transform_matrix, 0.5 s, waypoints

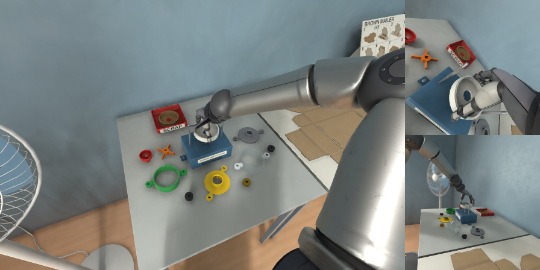R 533 -205 117, 0 0 -100, 100 -1 0, 81, tips 13 -9 104, 18 84 106, 3 85 105, -11 83 102. Base. Head -22 48. Camera 124 -32 579, 62 -26 -74, -38 -92 0
matrix: 0.009 1.000 0.002 0.533 1.000 -0.009 0.000 -0.205 0.000 0.002 -1.000 0.117; gripper: 0.081; thumb: 0.013 -0.009 0.104; index: 0.018 0.084 0.106; middle: 0.003 0.085 0.105; ring: -0.011 0.083 0.102
base: 0.000 0.000 0.000
head: -0.390 0.832

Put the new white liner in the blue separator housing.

matrix: 0.012 1.000 0.001 0.533 1.000 -0.012 0.005 -0.205 0.005 0.001 -1.000 0.115; gripper: 0.065; thumb: 0.012 0.014 0.108; index: 0.016 0.074 0.108; middle: 0.003 0.076 0.105; ring: -0.011 0.079 0.103
head: -0.388 0.832
